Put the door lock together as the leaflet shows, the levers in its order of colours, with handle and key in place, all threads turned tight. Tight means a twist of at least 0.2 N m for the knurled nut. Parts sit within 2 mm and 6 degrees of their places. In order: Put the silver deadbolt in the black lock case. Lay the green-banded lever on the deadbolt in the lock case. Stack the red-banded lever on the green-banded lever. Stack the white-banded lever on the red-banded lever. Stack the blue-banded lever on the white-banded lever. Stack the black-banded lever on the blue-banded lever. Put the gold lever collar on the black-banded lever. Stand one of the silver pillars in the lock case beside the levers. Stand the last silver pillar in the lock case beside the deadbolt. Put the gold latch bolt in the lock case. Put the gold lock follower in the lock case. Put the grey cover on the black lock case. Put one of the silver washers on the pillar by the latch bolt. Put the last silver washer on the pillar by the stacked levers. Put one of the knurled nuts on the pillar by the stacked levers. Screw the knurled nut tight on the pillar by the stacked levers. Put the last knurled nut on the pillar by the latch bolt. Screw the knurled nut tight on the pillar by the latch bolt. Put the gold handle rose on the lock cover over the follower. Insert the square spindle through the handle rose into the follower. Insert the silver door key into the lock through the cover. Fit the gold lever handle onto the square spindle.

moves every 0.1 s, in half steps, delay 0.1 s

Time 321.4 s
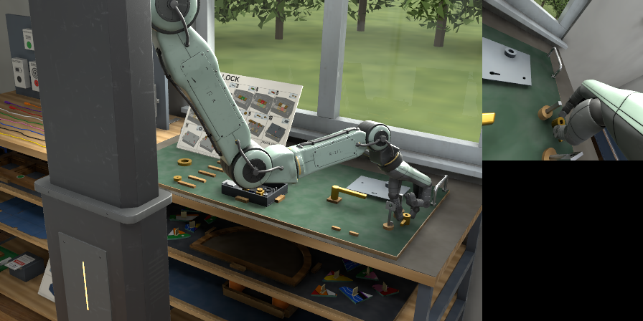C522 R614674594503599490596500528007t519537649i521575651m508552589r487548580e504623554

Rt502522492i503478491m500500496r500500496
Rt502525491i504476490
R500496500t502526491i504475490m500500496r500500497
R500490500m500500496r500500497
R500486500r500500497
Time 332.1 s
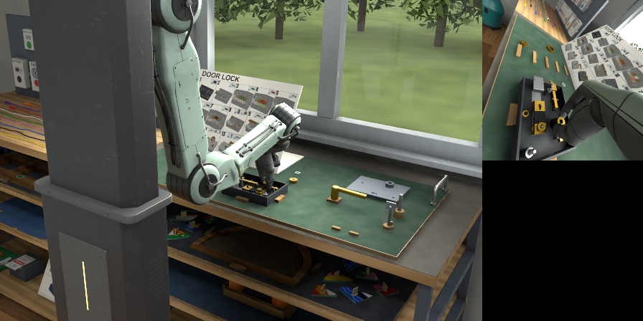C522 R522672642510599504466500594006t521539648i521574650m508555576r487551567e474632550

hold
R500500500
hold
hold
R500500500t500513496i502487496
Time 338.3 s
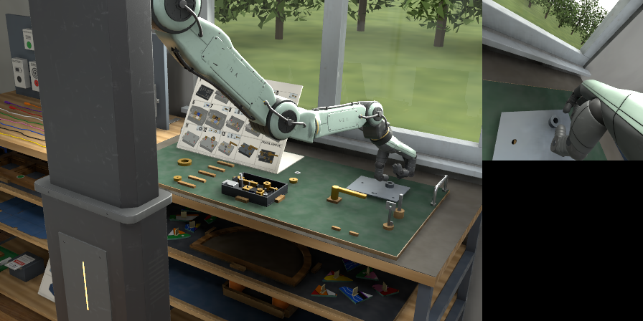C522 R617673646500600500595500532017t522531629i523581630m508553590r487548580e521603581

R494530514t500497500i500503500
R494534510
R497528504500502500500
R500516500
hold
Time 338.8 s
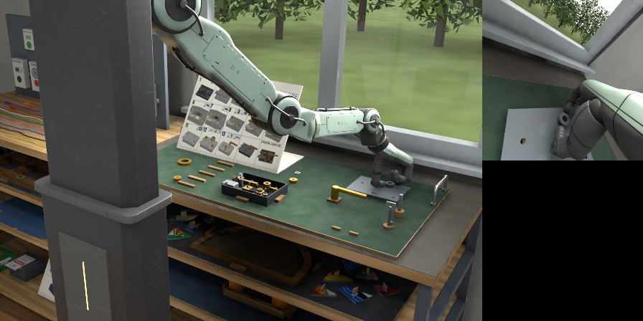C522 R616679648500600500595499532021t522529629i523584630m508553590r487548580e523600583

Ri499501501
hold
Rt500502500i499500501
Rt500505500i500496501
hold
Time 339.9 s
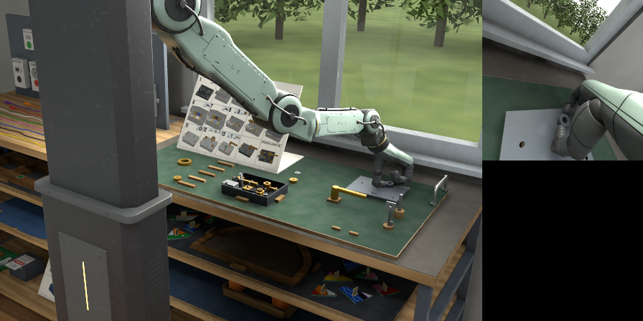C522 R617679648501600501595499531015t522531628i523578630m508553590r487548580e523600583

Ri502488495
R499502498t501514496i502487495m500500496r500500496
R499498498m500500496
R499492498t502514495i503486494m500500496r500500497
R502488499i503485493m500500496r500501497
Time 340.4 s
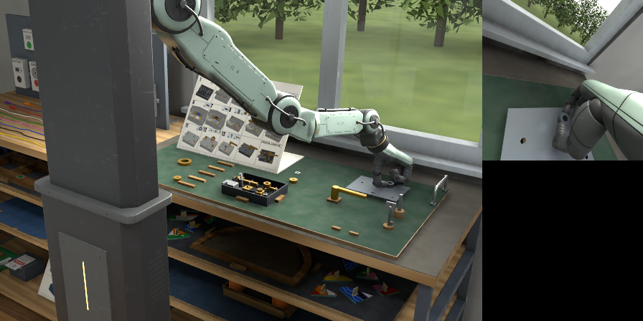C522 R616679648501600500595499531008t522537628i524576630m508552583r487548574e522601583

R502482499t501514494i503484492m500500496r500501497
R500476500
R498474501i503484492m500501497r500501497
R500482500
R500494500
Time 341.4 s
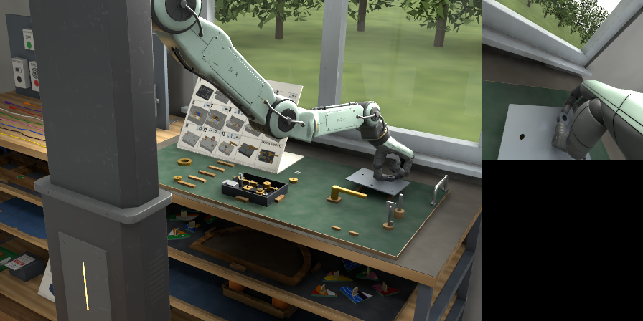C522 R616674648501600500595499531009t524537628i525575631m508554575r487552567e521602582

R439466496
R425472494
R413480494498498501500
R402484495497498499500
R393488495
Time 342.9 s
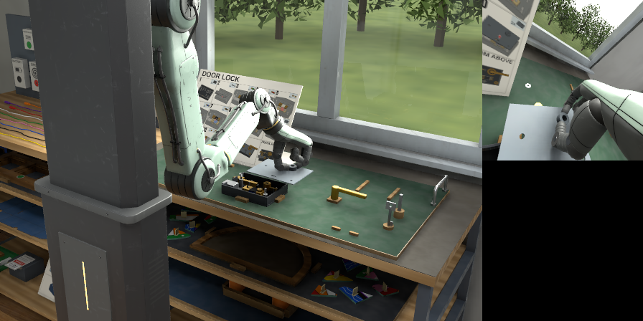C522 R541664643505600500593495536009t524537628i525575631m508554575r487552567e472631555

R430512496498498501500
R444514497
R459516499
R477512499
R490506498
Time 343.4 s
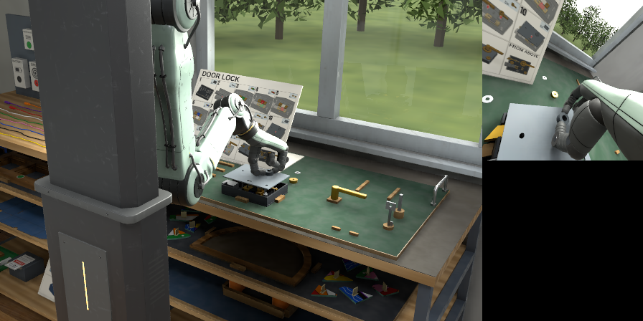C522 R523667642506600499593495537009t524537629i525575631m508554575r487552567e466633548

hold
hold
hold
R500500500500498500500
R502502499500496500500
R502504499
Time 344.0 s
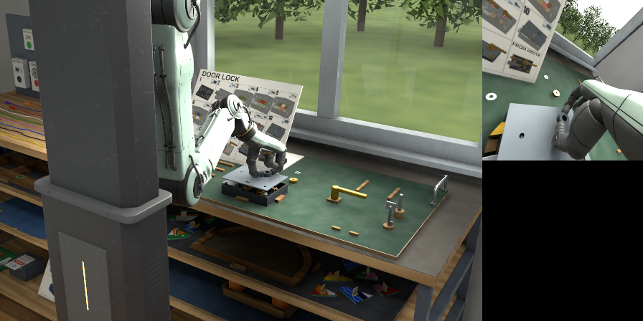C522 R522669641505600499592495538009t524537629i525575631m508554575r487552567e466633547

R500506500
R500510500
R500512500
R500514500
R500516500
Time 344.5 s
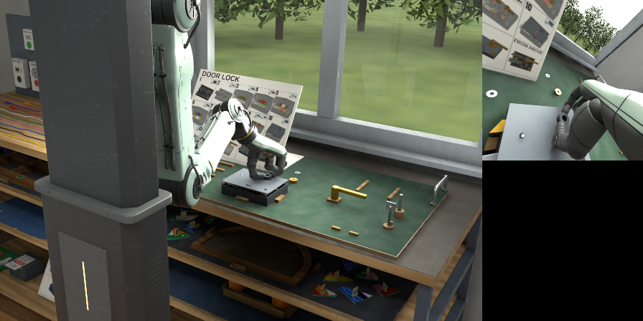C522 R522671641505600499592495539009t524537629i525575631m508554575r487552567e466633546

R500510500
hold
R499500498
hold
hold
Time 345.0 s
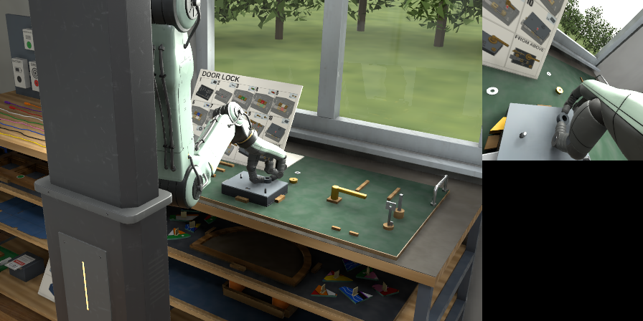C522 R522673641505600499592495539009t524537629i525575631m508554575r487552567e466633546

hold
Rt500507497i501491495
Rt500500501i500499500
R500500500t500499500i500501500
hold
Rt500499500i500501500
Rt500499500i500501500
Rt500495500i500504500
Rt500495500i500505500
hold
Rt500498500i500501500
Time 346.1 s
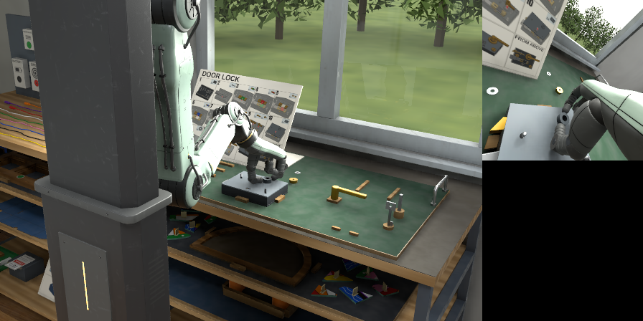C522 R522673641505600499592496539016t524531629i524580631m508554575r487552567e466633546

R500496500
R500488500
R501478502t499501500i499501500m500499505r500498504
R501472502t499502500i499500500m500499507r500498506
R500476500m500500507r500499506
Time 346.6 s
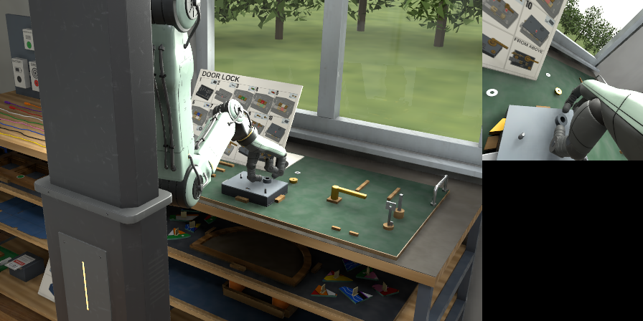C522 R522671641505600499592496539019t523530629i524581631m508554576r487552568e466633546

Ri499500499m500500507r500499507
Rm500500507r500499506
Rm500499506r500498505
Rr500499503
R494496510500494500500t499503500i500497500
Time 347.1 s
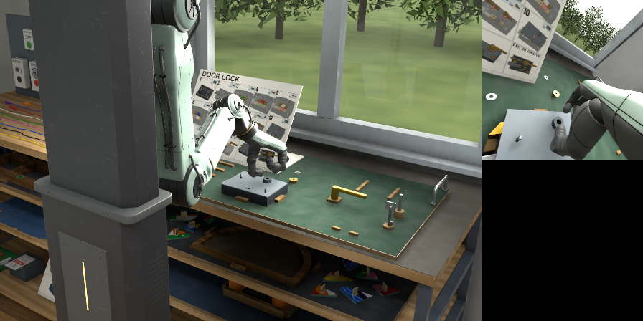C522 R522668641505600499592496539016t523532629i523581630m508553587r487549577e466633547

R484490531500486500500t500505500i501495500
R477488546500478500500
R474492554501472502500t500503500i500496500
R474496554502468504500
R475500551500466504500t500501500
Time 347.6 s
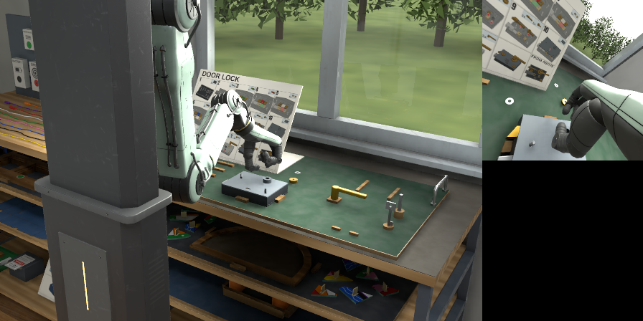C522 R519666649505600500586496550009t523536629i524577630m508552589r487548579e467632551

R476502549499466503500t500499499i500499499
R476506549501466502500t500504498i501494498m500500498r500500498
R474510550502466504500t500501500i500499500m500501500r500500501
R476514549500468504500t500502499i500498499r500500499
R478518545500468504500t500499501i500503501m500500501r500500501
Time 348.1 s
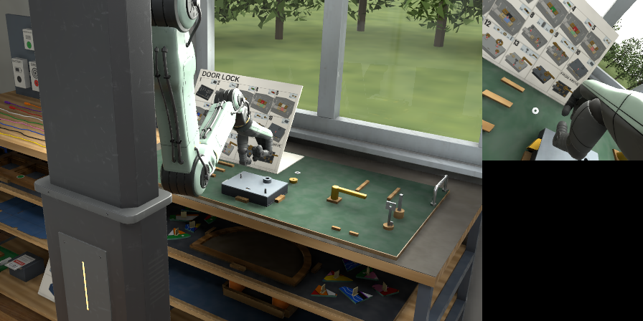C522 R511667664502600500564498577004t522539628i524572629m508552588r487548579e469631558

R481526541502470504500i500502501
R485530532501478502500
R490532519501488502500
R494524510501494502500
R497512504
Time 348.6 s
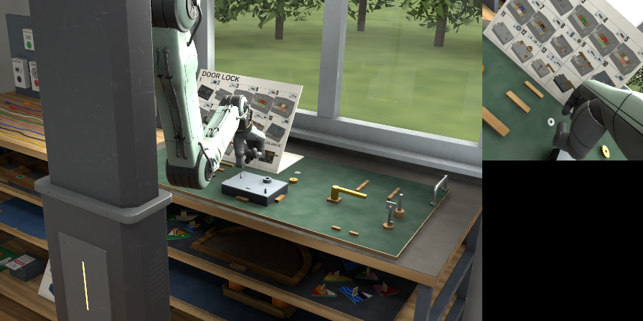C522 R506674674500600500544500590006t522538628i524575630m508552589r487548579e471629564

hold
hold
hold
R494514501t500497500i499502500
R487526505
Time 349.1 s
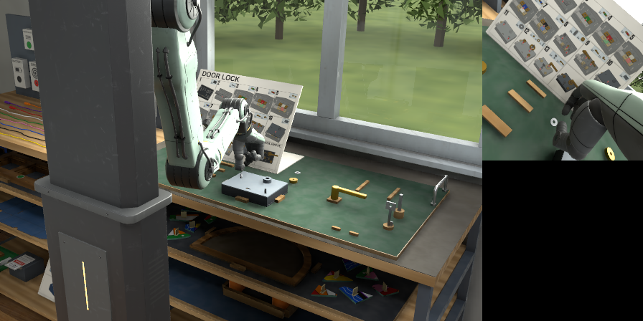C522 R505676675500600500543500590006t522538628i524575630m508552589r487548579e471629564

R488530504
R496526500i500501500
R499516498
hold
hold
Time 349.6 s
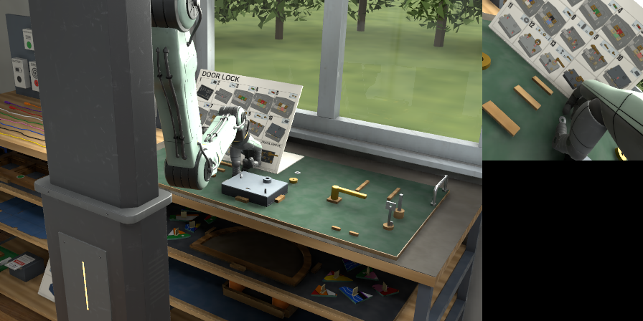C522 R503682675500600500543500590010t522535628i524576630m508552589r487548579e470630563

Rt500503500i500497501
Rt500505500i500496501
hold
Ri501496500
Ri501496500
Rt500501500i501496500
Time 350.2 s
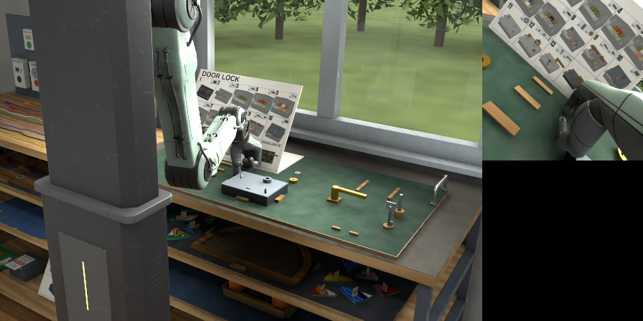C522 R503682675500600501544500590003t522540628i524573630m508552589r487548579e470630563

Rt500498500i500499500
Rt500501499i500498499m500500499r500500499
Rt500503498i500496498m500500496r500500496
Rt501506498i501494498
R502500499m500500496r500500496
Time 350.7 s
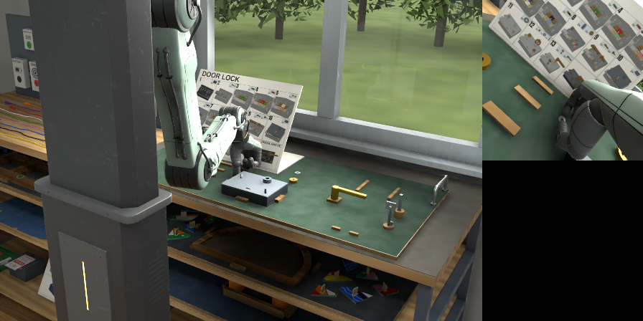C522 R503682675500600500543500590003t522540628i525570630m508552588r487548578e470630563

R502494499m500500496r500500497
R500488500m500500496r500500497
R500484500m500500496r500501497
R500480500t500505498i500496498m500500496r500501497
R500478500t500503498i500497499m500500496r500501497
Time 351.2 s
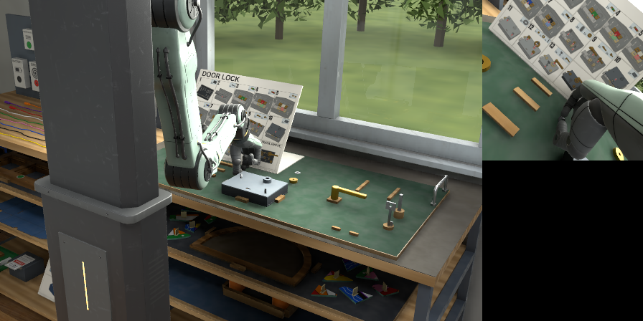C522 R503680675500600500543500590003t522539629i525570630m508552582r487548573e470630563

R500480500i500498499m500501498r500501498
Rm500501501r500501500
Rt500502499
Rm500500502
hold
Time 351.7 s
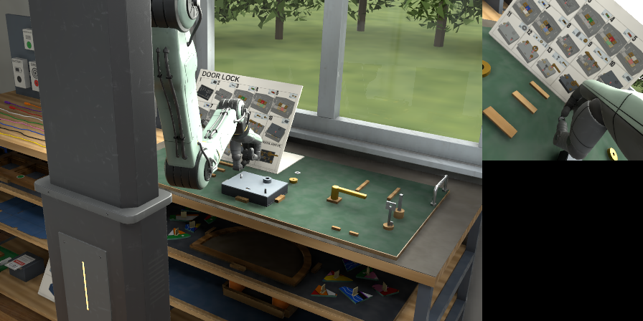C522 R503676675500600500543500590003t522540628i524570631m508553579r487550570e470630564

R502488495
R501468484502500499500
R500460466
R498464445503500501500t500503499i500497499r500500501
R498474431503500501500i501496498
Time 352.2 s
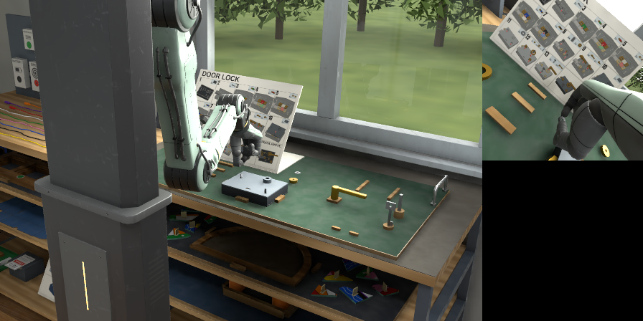C522 R504671671500600501544499590003t522539628i524570630m508553580r487551571e470630561

R499486428502500499500t501504499i501495498m500500499r500500499
R500498435502500499500t501505498m500500498r500501498
R500504444t501506498i501495498m500501497r500501497
R499508455500500500500t500507497i501494497m500501497
R500512466t500506498i501495498r500500498
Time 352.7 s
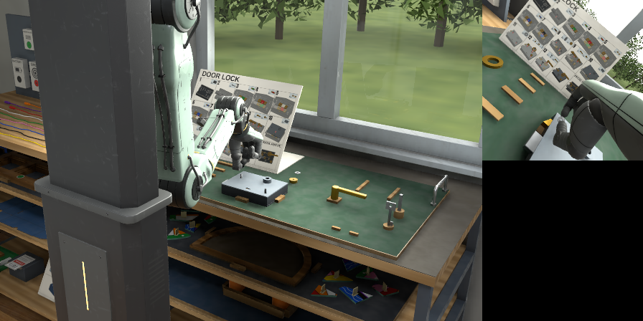C522 R503667655501600504544496590003t522539629i525569630m508553579r487551570e465633544

R500512478500500500500t500504498i500497498r500500499
Rt500503499m500499502r500499501
Rm500499503r500499503
Rm500499503
R500500500m500500502
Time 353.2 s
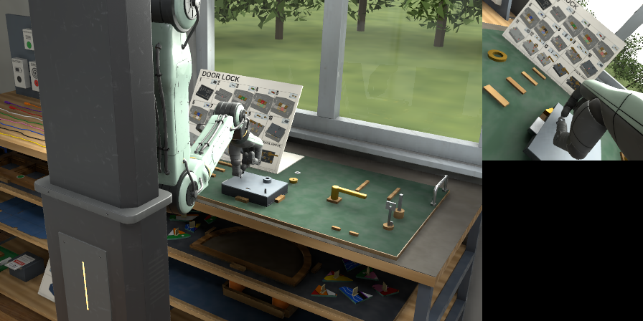C522 R503669648501600504544496590003t522539629i524569630m508553578r487551569e463633539

R500500500
R500500500496500502500
R501500502495500503500
R502502504495500503500
R501504502
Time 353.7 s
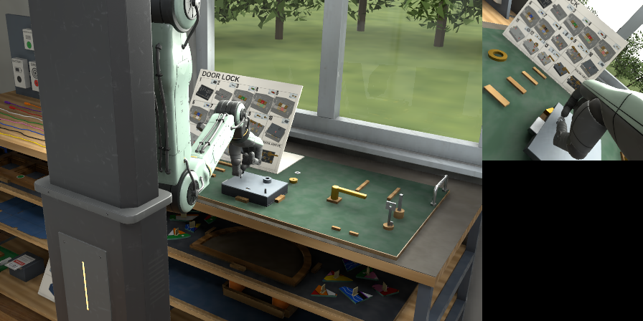C522 R503669649500600502544498590003t522539629i524569630m508553580r487550571e464633540

R500506500498500501500
R500508500
R500510500
R500512500
R500516500
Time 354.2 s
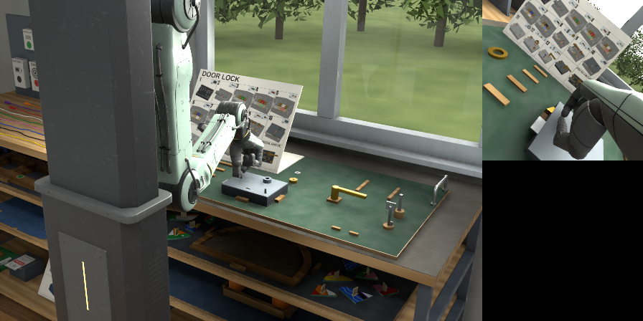C522 R503671649499600501544500590003t522539629i524569630m508553580r487550571e464633541

R500512500
R499506498
hold
hold
hold
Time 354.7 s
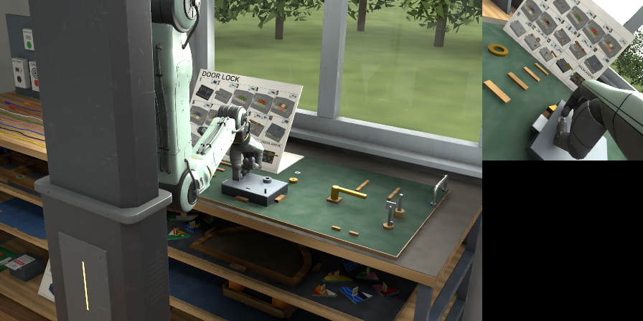C522 R503673649499600501544500590003t522539629i524569630m508553580r487550571e464633541

hold
Ri500498500m500500501r500500501
Rt500501500i500499500m500500501
Rt500499500i500501500m500500499r500500499
Rm500500499r500500499
Rt500498500
Ri500502500
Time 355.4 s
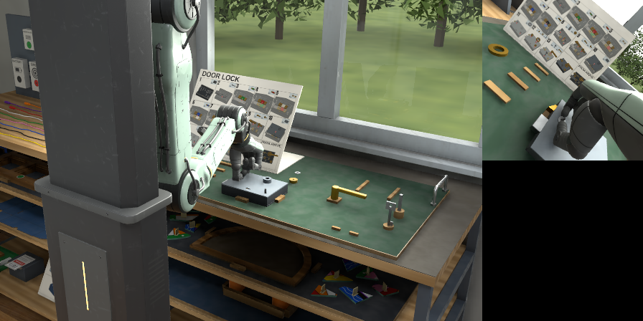C522 R503674649499600501544500590003t522539629i524570630m508553580r487550570e464633541

Rt500497500i499503500
Rt500497500
Rt500497500
Ri500501500
R500498500t500500501
R500492500t500501500
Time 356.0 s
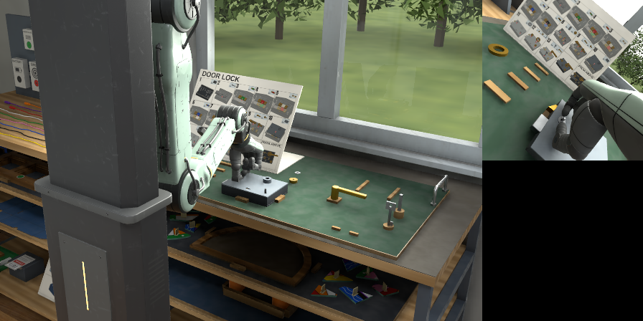C522 R503674649499600501544500590009t522535629i524573630m508553580r487550570e464633541

R501486502t501503500i500502501m499499510r500498509
R501480502m500500507r500499507
R500478500m500500507r500499507
R500486500t500501500m500500503r500500503
R500494500
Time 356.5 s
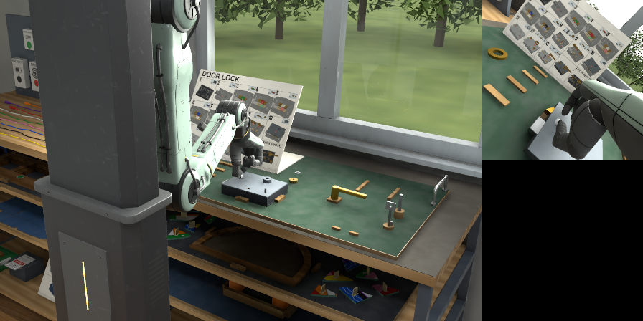C522 R503670649499600501544500590007t523538629i524575631m508553587r487549578e464633541

hold
hold
R521492501t500498500i500502500
R545486504
R566490518t500498500
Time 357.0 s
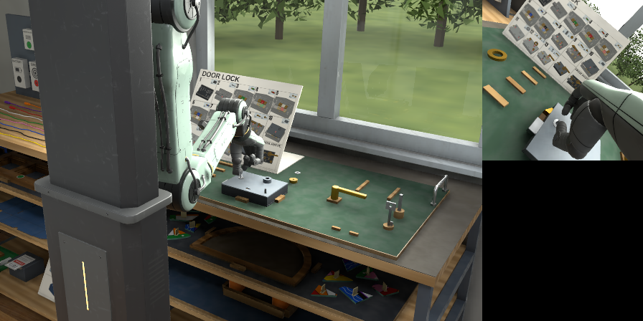C522 R505668649499600501544500590007t522538629i524575631m508552589r487549580e465633542

R578496533
R585500546499500498500
R586504552
R585508555
R582512557
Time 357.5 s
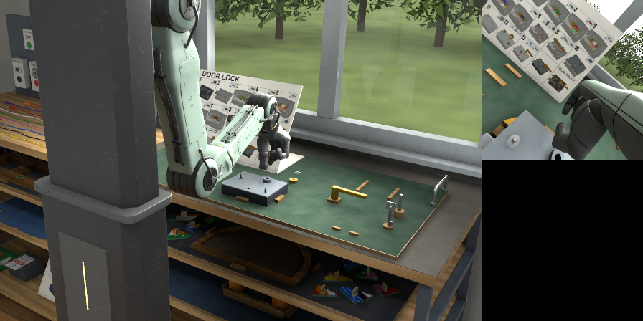C522 R526667658499600500543501590009t522536629i524577631m508552589r487549580e475631557

R575516553501500497500
R567518551
R554520546
R544520540
R533520533
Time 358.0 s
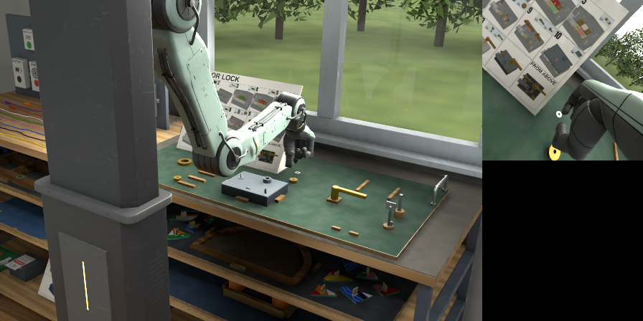C522 R546672673499600500543501590009t522536629i524577631m508552589r487549580e488623573

R523518526
R510512515
hold
hold
hold
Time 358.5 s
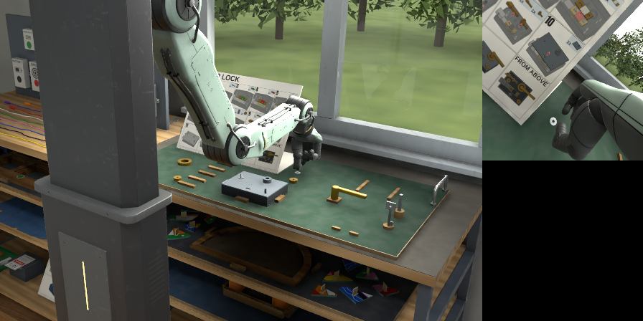C522 R551676678500600500543500590009t522536629i524577631m508552589r487549580e493620579

R491514505
R486528507
R488532504
R496526500
R499516498
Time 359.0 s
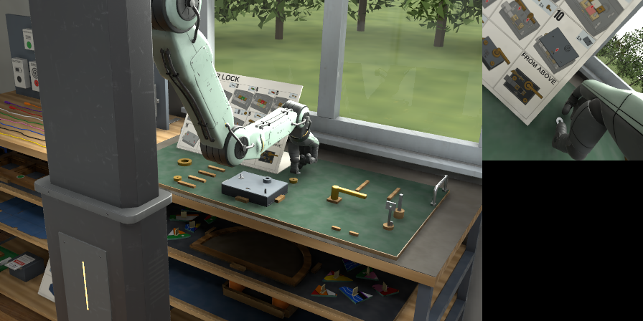C522 R549680679500600500543500590009t522536629i524577631m508552589r487549580e491620579

Ri499501500
hold
hold
Rt500502500i500499501
Rt500505500i500496501
hold
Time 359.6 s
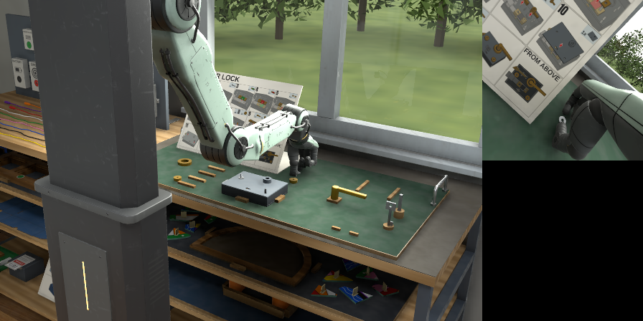C522 R549682679500600501543499590008t522537629i524576630m508552589r487549580e491620579

Ri501495500
Ri501495500
hold
Rt500498499i499500500
Rt500501498i500499499m500500499r500500499
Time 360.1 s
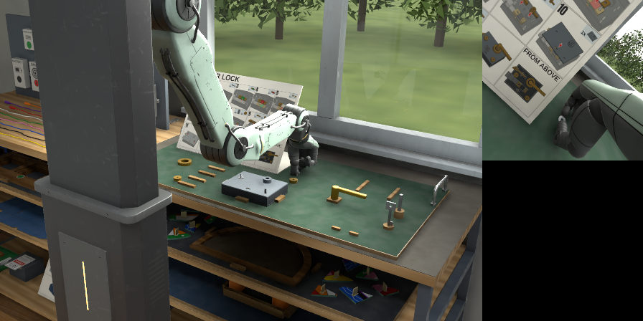C522 R549682679500600501543499590002t522540629i525571630m508552589r487549580e491620579

Rt500503498i500497499m500500496r500500496
Rt501506498i501494498
R499502498m500500496r500500496
R499498498m500500496r500500497
R499492498m500500496r500500497
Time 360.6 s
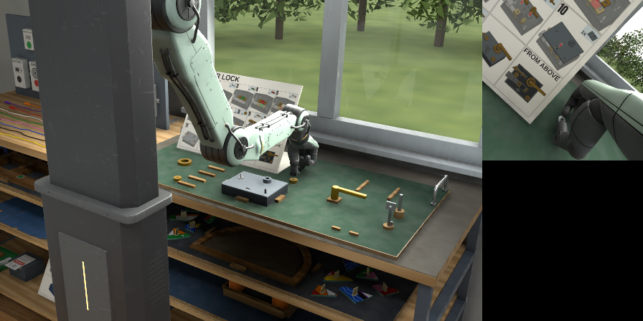C522 R549682679500600501543500590002t522540628i524570630m508552585r487549575e491620579

R500486500m500500496r500500497
R500482500m500500496r500501497
R500478500
R500478500m500500497r500501497
hold
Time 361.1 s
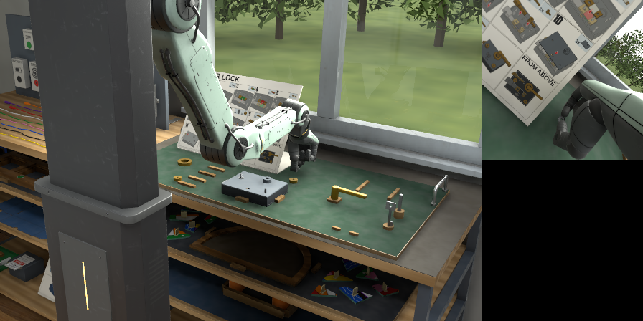C522 R549677679500600500543500590002t522540629i524570630m508552579r487550571e491620579

R500496500m500501498r500501497
hold
hold
R495480487
R488458472
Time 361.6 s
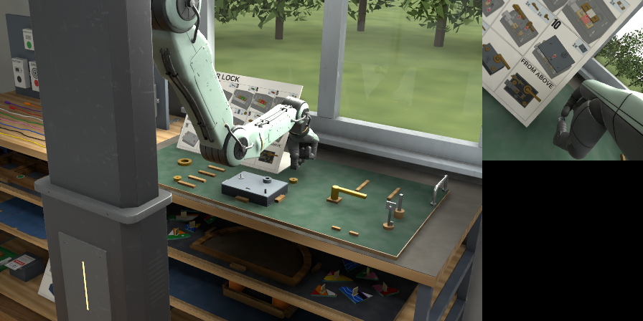C522 R549676679500600500543500590003t522540629i524570630m508553577r487551567e491620579

R477456451
R467464432
R457472418
R455480413499500503500
R455488410
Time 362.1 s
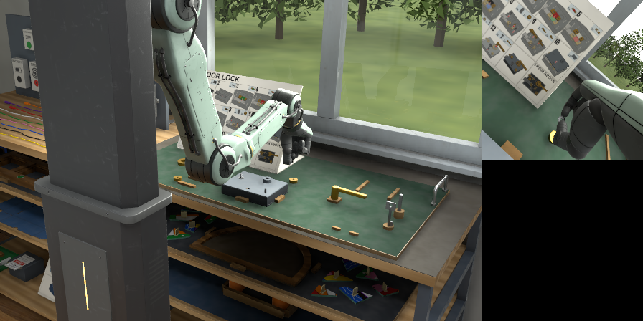C522 R540666662500600501543499590003t522540629i524570630m508553577r487551567e483627566

R456492408
R455498409
R455502410
R459506418499500503500
R462510427
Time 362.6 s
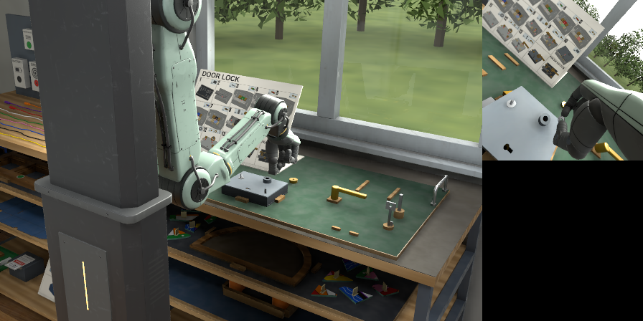C522 R529664639500600501544499590003t522540629i524570630m508553577r487551567e469633546

R468512438
R476514449
R482518462
R486518473
R494512488
